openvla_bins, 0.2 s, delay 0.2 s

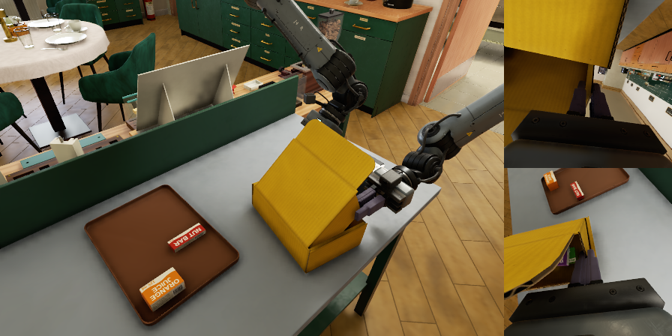R 122 -31 831, -61 77 18, -47 -54 70, 2. L 230 94 685, -84 46 -28, 52 56 -65, 14. Base. Camera 628, 0 -78 -63

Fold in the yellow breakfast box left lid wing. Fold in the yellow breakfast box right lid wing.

128 128 128 128 128 128 12 132 125 130 128 128 129 65 128 128 128
